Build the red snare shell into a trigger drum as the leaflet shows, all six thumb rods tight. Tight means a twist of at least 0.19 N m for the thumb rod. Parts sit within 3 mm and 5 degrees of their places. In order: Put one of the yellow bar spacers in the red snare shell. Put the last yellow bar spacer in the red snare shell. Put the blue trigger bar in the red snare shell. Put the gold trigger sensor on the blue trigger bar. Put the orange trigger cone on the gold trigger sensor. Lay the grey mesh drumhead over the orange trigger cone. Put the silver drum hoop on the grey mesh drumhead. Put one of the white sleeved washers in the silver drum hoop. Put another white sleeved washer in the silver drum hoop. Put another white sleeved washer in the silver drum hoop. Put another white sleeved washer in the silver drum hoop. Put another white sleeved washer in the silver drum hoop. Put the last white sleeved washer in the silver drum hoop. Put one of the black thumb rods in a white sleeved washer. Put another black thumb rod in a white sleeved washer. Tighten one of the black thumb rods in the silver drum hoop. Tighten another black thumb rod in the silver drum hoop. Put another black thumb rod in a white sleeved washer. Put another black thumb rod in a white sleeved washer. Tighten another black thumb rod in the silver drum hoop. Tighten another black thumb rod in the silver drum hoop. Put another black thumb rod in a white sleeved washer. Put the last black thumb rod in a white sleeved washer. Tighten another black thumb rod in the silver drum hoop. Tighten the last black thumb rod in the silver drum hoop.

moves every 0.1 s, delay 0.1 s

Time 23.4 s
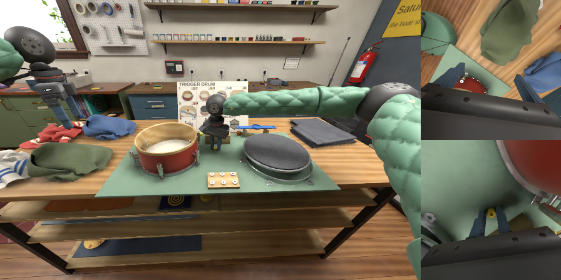C533 R507604391500600500412500547016e624533345 L380555367500600500452500588110e310542270 E501532

hold
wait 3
R499490499500501501500
R497479498500502501500
R491465497500504500500e488483502
R484456496500506500500e480477504
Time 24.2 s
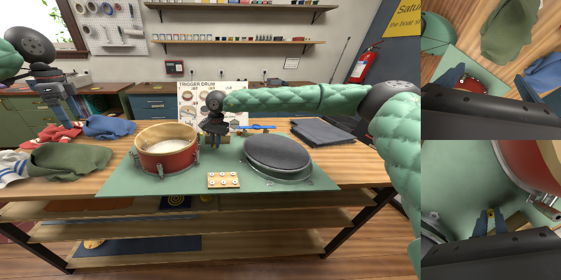C533 R506598390500600500413500549016e624532345 L380555367500600500452500588110e310542270 E501532

R478451496500509500500e476475505
R476451496500510500500
R477457496500509500500
R479466496500509500500
R478478495501509500500
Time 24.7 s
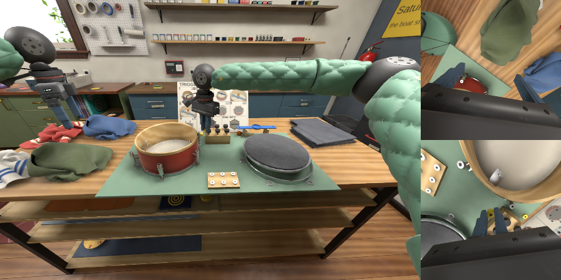C533 R494575389500600500421500562016e614518346 L380555367500600500452500588110e310542271 E501532

R475490494500510500500
R467496494500514500500e465493510
R459498493500517500500e458491511
R453498492501519500500
R451499491501519501500
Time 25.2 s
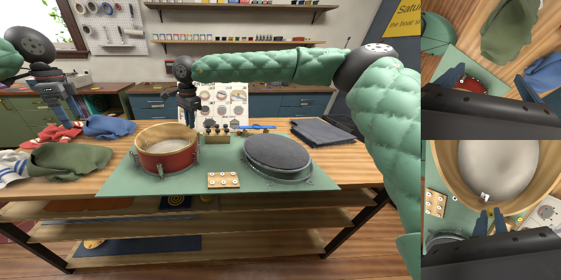C533 R476571386501600500439501579016e600512349 L380555367500600500452500588110e310542271 E501532

R452499491501519501500
R453498492500519501500e450495507
R453498492500520500500
R452498491500520500500
R454501491501519500500
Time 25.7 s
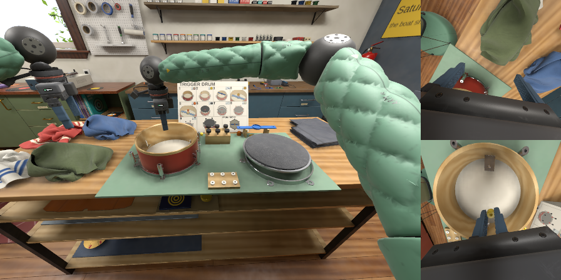C533 R451571383501600500471501596016e576507353 L380555367500600500453500588110e310542271 E501532

R456503492501518501500
R464506493500515501500
R474508495500511501500
R487508497e479505501
R496506498501502500500e487505501
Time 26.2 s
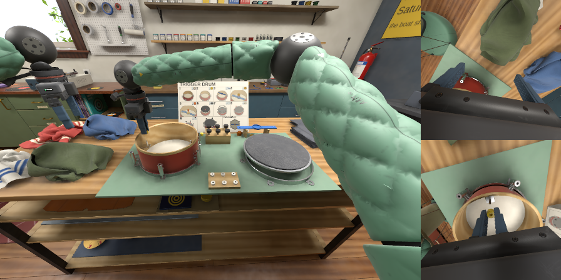C533 R432575380500600500497500600016e557506353 L381555367500600500452500588110e311542271 E501532

R500503499e492507502
R501502499500500500500e493508503
hold
hold
hold
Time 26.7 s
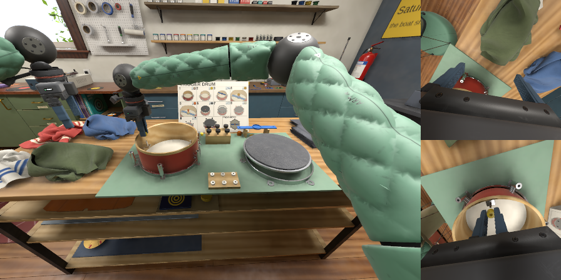C533 R431577380500600500498500600016e555506353 L380555367500600500452500588110e311542271 E501532

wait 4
R500506498
R500514498
R500516498
R501513499
R501514499
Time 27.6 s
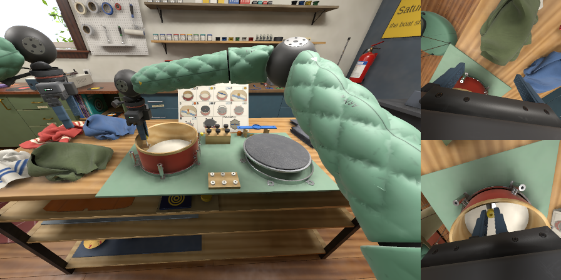C533 R431582380500600500498500600016e554508354 L380555367500600500452500588110e311542271 E501532

R502516499
R501515498
R501511499
R501505499
hold
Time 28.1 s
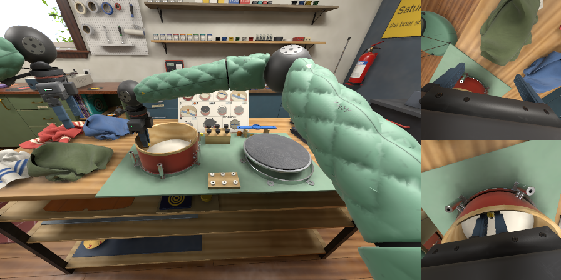C533 R431590380500600500498500600016e554512356 L380555367500600500452500588110e311542271 E501532

hold
R501498499
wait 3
R501498499500500500510
hold
hold
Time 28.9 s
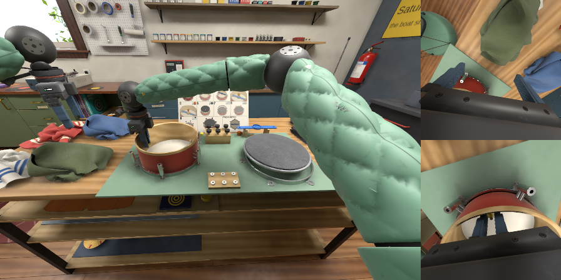C533 R431590380501600500498500600016e554512356 L380555367500600500452500588110e311542271 E501532

hold
R501495499500500500508
R501488499
R501478499
R501469499
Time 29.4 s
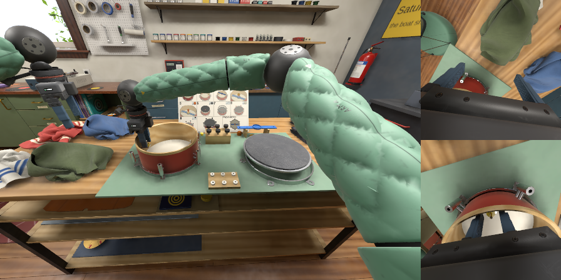C533 R431588380501600500498500600034e554512355 L380555367500600500452500588110e311542271 E501532

R503467500500500501500
R508472505
R517481513
R529487523
R538493530
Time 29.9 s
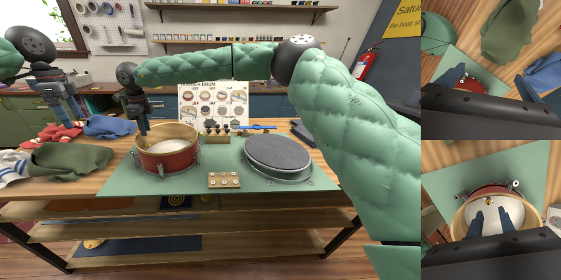C533 R434575382500600500498500600034e558507354 L381555367500600500452500588110e311542271 E501532

R541497532e524508503
R543498534e524507502
R542497534
R542498533
R542499533
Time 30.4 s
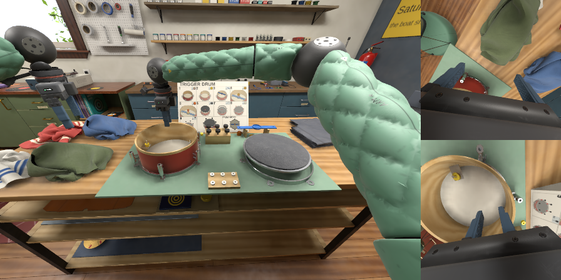C533 R455573399500600500498500600034e573508354 L380555367500600500452500588110e310542271 E501532

R542501534
R542506533
R540514531
R536523528e511520505
R532531525e508520505
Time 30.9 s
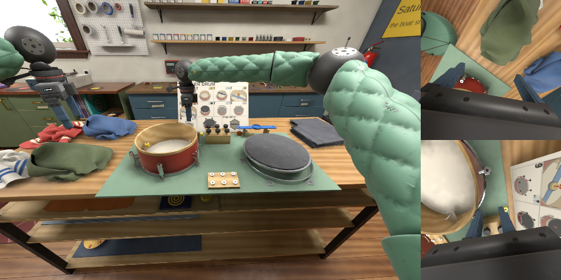C533 R476576417500600500498500600034e587514354 L380555367500600500452500588110e310542271 E501532

R526534520e505523506
R519532514
R511528507
R504521501
R501513499
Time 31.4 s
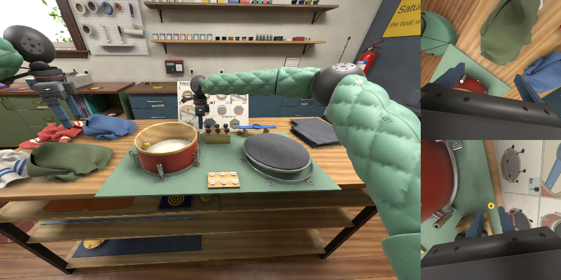C533 R488593427500600500498500600034e593523355 L380554367500600500452500588110e310542270 E501532

R500507499
R500503499
R501501499
hold
hold
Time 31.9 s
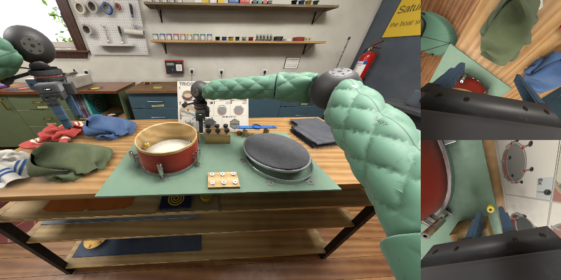C533 R488598427500600500498500600034e593525356 L380554367500600500452500588110e310542270 E501532

hold
R501504498
R501510498
R501513498
R501511499
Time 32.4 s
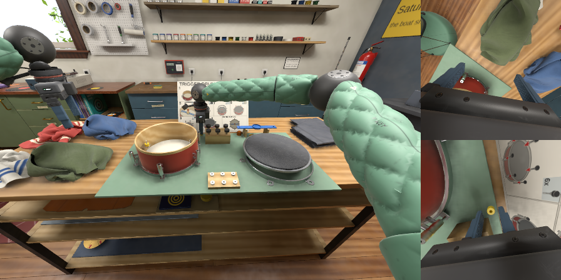C533 R488601427500600500498500600034e593526356 L380554367500600500452500588110e310542270 E501532

R501506499
hold
hold
R501498499500500500466
R501499499
hold
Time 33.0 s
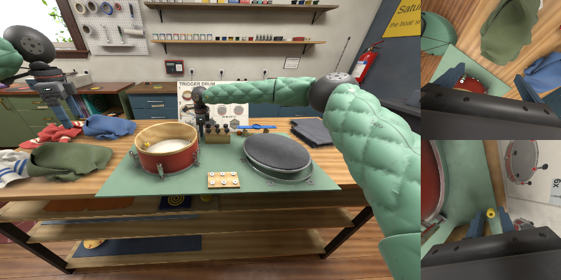C533 R488603426500600500498500600033e593528356 L380554367500600500452500588110e310542270 E501532

hold
hold
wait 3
R501489499
R501479499
R501467499
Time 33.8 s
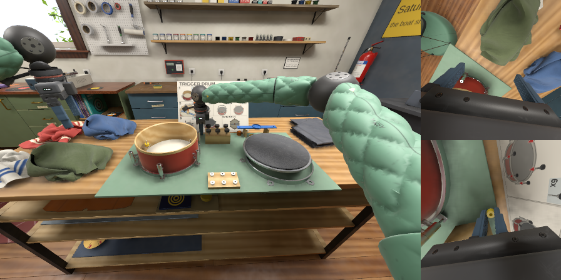C533 R488601426500600500498500600016e593528356 L380554367500600500452500588110e310542270 E501532

R500461497e493486498
R498459488e495481496
R497461477
R495464466
R493466460
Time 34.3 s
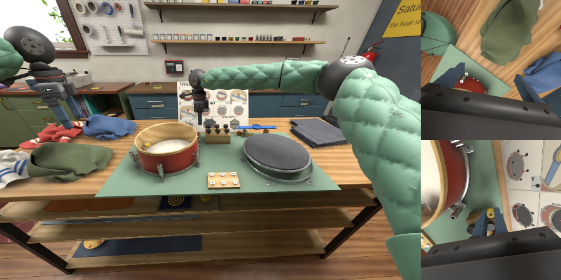C533 R487583420500600500498500600016e594518353 L380555367500600500452500588110e310542270 E501532

R493470460
R494477464
R493485463e499490496
R493492461e499492497
R492498455e500493497
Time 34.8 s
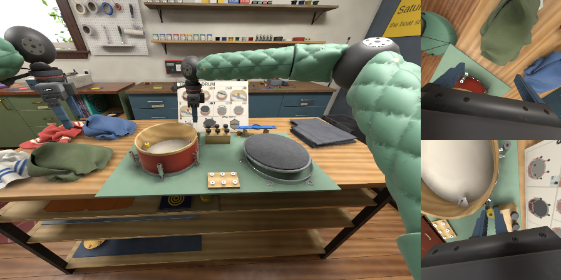C533 R483571401500600500498500600016e598508349 L380555367500600500452500588110e310542271 E501532

R491501452
R493505458
R495509470
R498510485
R500508493
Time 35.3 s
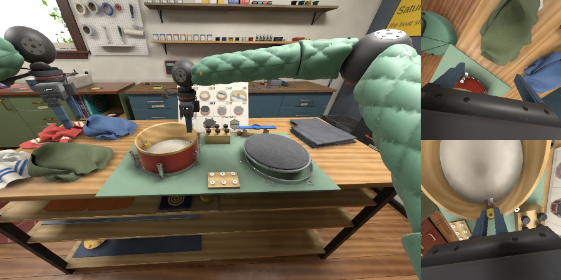C533 R478574382500600500498500600016e600505347 L380555367500600500452500588110e310542271 E501532

R501505498
R501502499
hold
hold
hold
hold
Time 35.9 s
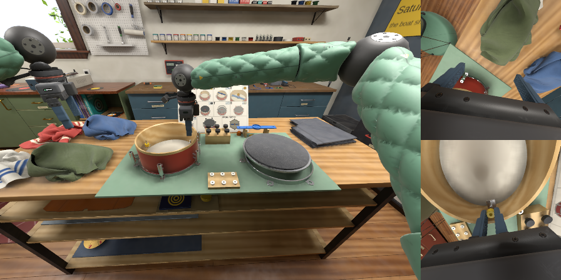C533 R478577381500600500498500600016e600506347 L380555367500600500452500588110e310542271 E501532

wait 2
R501507499
R502514499
R502517499
R501514499
R501515498
R501516498e494508505
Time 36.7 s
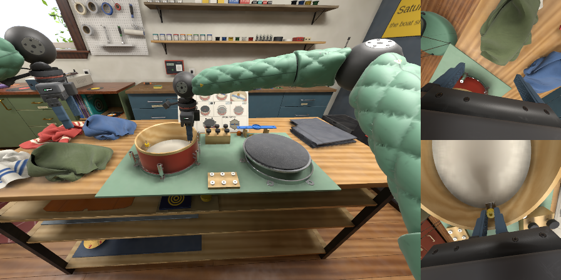C533 R479583381500600500498500600016e600510348 L380555367500600500452500588110e310542271 E501532

R501515499e494508505
R501511499
R501505499
hold
hold
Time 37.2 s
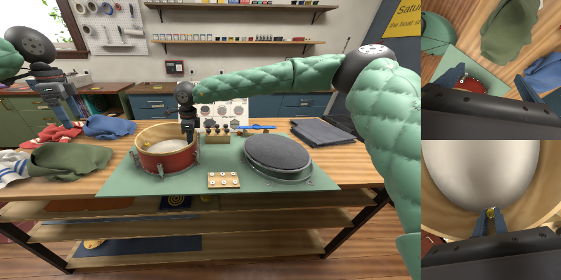C533 R479590381500600500498500600016e599512350 L380555367500600500452500588110e310542271 E501532

R501499499500500500510
hold
hold
hold
R501493499501500500538
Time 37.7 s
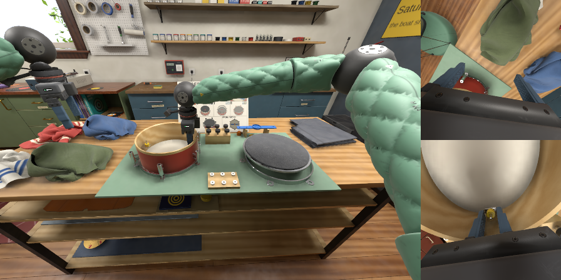C533 R479590381500600500498500600026e599512350 L380555367500600500452500588110e310542271 E501532

R501484499
R501473499
R501464499
R506464502
R516473507
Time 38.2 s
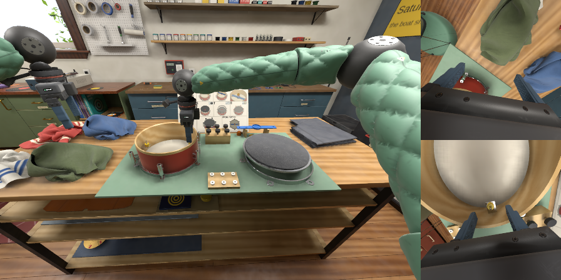C533 R479579381500600500498500600064e600508348 L380555367500600500452500588110e310542271 E501532

R530484515e518500494
R542494521e526506493
R549500524e531511492
R552505525e532515492
R551506526e530516493
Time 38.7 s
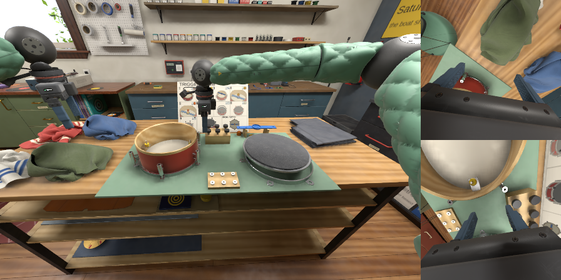C533 R497574391500600500498500600064e612507343 L380555367500600500452500588110e310542271 E501532

R551507526e528516493
R550507525e526515492
R550508524e524515492
R550508525e522515492
R550508525e520515493
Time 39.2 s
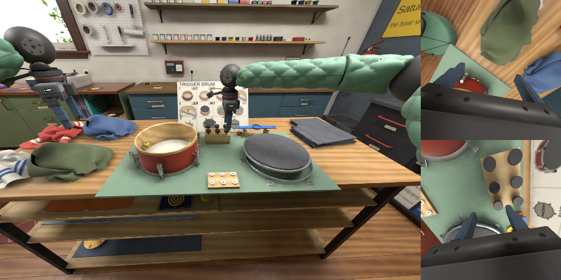C533 R523579404500600500498500600064e629514336 L380555367500600500452500588110e310542270 E501532

R551507525e518516494
R551506525e517513493
R551507525e515514494
R549508525e511512496
R545507522
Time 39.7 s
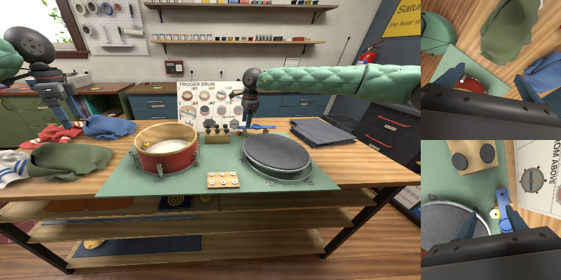C533 R549583417500600500498500600064e640520330 L379555367500600500452500588110e309542270 E501532

R535505517
R523503511
R515502507
R508500503
R505500501
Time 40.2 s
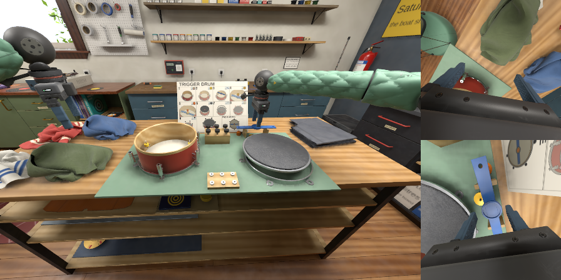C533 R563586425500600500498500600064e645524328 L379555367500600500452500588110e309542270 E501532

hold
hold
hold
R502505499
R503512498
R503515498
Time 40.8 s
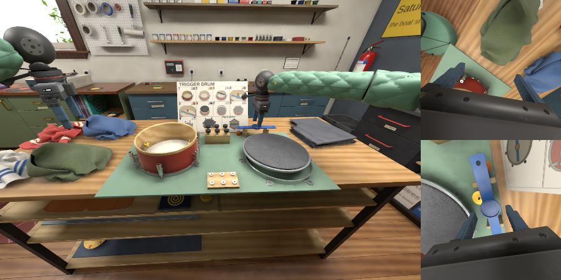C533 R564587425500600501498500600064e646525327 L379555367500600500452500588110e309542270 E501532

R501513499
hold
R501501499
hold
R501499499500500500460
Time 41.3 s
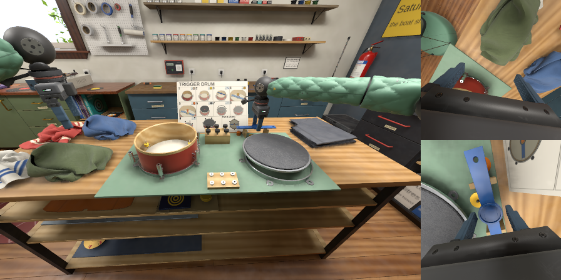C533 R564592425500600500498500600064e646527328 L379555367500600500452500588110e309542270 E501532

R501499499500500500460
R501499499500500501460
R501499499500500501460
R501499499500500500490
R501499499500500500490
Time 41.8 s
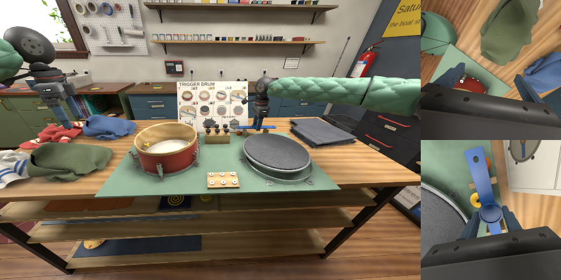C533 R564593425500600500498500600050e646527328 L379555367500600500452500588110e309542270 E501532

R501499499500500500490
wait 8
R500491498
R496482497
R483474492e488488506
R469473486e483485509
R458477481e479487512
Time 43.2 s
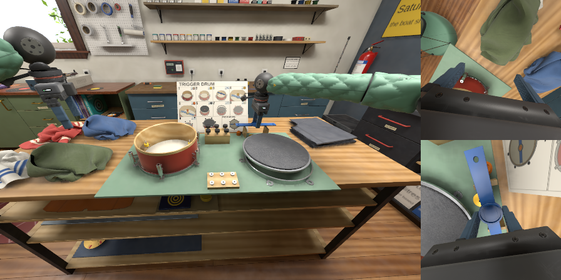C533 R561587424500600500498500600050e645524328 L379555367500600500452500588110e309542270 E501532

R453482479e477490514
R452487478e476492515
R451488478e474492516
R452488478e472491516
R451488478e470491516
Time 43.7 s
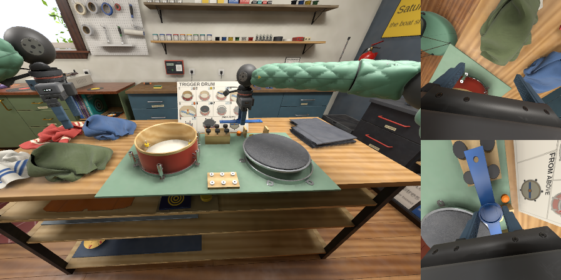C533 R537579414500600500498500600050e635517333 L379555367500600500452500588110e310542270 E501532

R451489478e468491516
R450490478
R451492479
R450493478
R450495477e462494516
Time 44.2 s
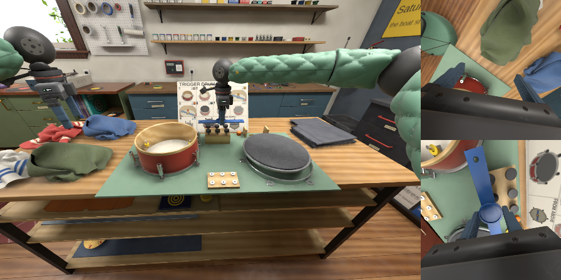C533 R511574403500600500498500600050e621511340 L380555367500600500452500588110e310542270 E501532

R452497478e461494515
R450497477e458495515
R450498478e457497514
R450498477
R450498477
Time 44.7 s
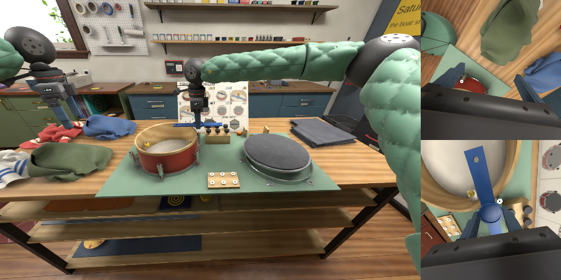C533 R484573392500600500498500600050e602507346 L380555367500600500452500588110e310542271 E501532

R451498478
R454500480
R464502484e463500507
R474504487e471502506
R485503492
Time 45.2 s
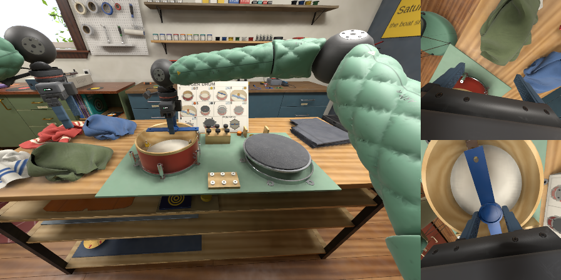C533 R460574382500600500498500600050e582504351 L380555367500600500452500588110e310542271 E501532

R493503495
R498502498
R500501499
hold
hold
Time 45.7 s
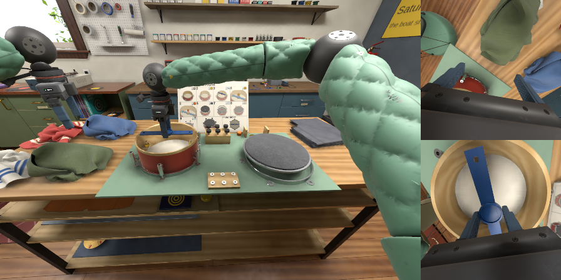C533 R455576380500600500498500600050e578505352 L380555367500600500453500588110e310542271 E501532

hold
hold
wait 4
R501506499
R501514499
R502518499
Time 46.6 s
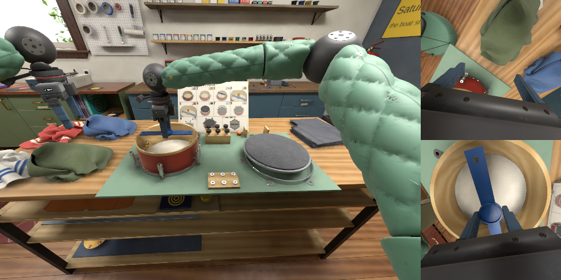C533 R455577381500600500498500600050e578506352 L380555367500600500452500588110e310542271 E501532

R502516498
R502514498
R501512499
R501509499
R501507499
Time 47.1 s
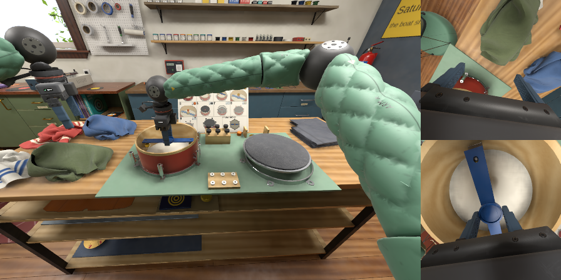C533 R455586380500600500498500600050e578510354 L380555367500600500452500588110e310542271 E501532

R501504499
hold
hold
R501499499500500500511
hold
hold
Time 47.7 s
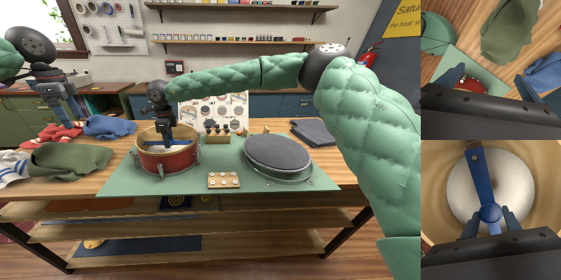C533 R455589381500600500498500600050e578511354 L380555367500600500452500588110e310542271 E501532

hold
R501497499500500500494
R501489499
R501480499
R501471499e495489496
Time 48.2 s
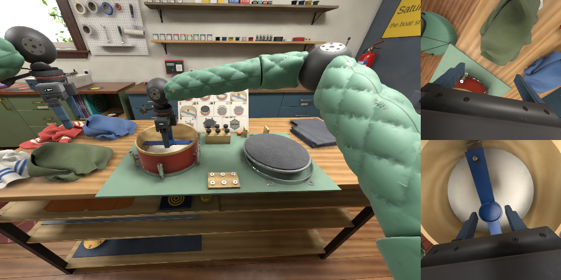C533 R455586380500600500498500600055e578511354 L380555367500600500452500588110e310542271 E501532

R503468499
R512473503501503500500
R524482508500506500500
R538489513500509500500
R549493517500511500500
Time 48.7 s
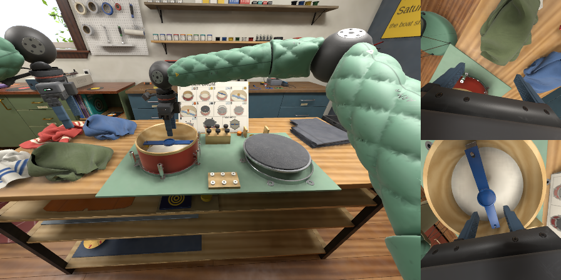C533 R462574383500600500503500600055e583504351 L380555367500600500452500588110e311542271 E501532

R553496518500512500500e537502492
R554498519500513500500e537503491
R553499518500513500500e535505491
R552501518500512500500e533508492
R552504519500512500500e532508491
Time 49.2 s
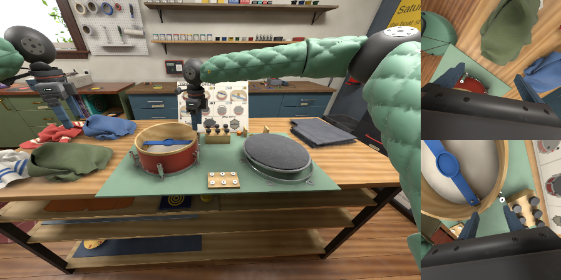C533 R489573393500600500525500597055e604504345 L380555367500600500452500588110e310542271 E501532

R553506518500512500500
R554508518500513499500
R551508518500512499500
R551510518500512500500
R552510518501512500500e526511490
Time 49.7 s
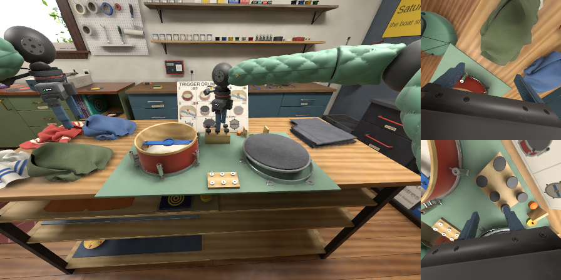C533 R516578402500600500546500589055e622508338 L380555367500600500452500588110e310542271 E501532

R552510518501512500500e523509490
R552510518500512500500e521511491
R552511518500512500500e520514492
R550512518500512499500e517513493
R549513518500512499500e516514494
